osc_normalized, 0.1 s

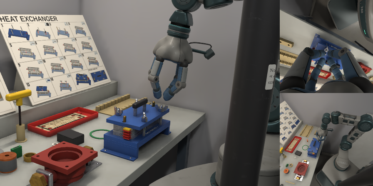R 379 25 141, 8 15 -98, -27 95 12, 16, tips 0 -18 157, 17 0 158, 0 17 158, -17 0 157. Base. Camera -356 491 369, 85 -45 -26, -46 -89 5

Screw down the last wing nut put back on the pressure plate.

[-0.002, 0.002, -0.012, -0.027, -0.044, 0.331, 0.80, 0.000, 0.000, 0.000, 0.000, 0.000, 0.000, 0.000, 0.000, 0.000, 0.000, 0.000, 0.000, 0.000, 0.000, 0.000]
